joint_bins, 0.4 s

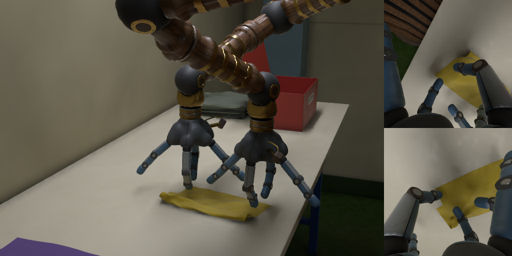R joints 37 71 -114 102 65 -73 -29, 587 -101 41, 0 0 -100, -20 98 1, 44, tips 0 -32 179, 144 0 159, 0 32 179, -145 0 157. L joints 8 82 -129 118 62 -62 20, 379 -54 43, 0 0 -100, 18 98 0, 42, tips 0 31 179, 146 0 158, 0 -31 179, -144 0 159. Torso joints 453. Base. Camera 93 1127 589, 35 -89 -29, -93 -37 -1

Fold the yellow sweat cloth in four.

127 124 125 122 125 131 126 57 128 128 128 128 128 128 128 128 128 128 128 128 125 124 124 121 125 132 128 55 128 128 128 128 128 128 128 128 128 128 128 128 128 128 128 128
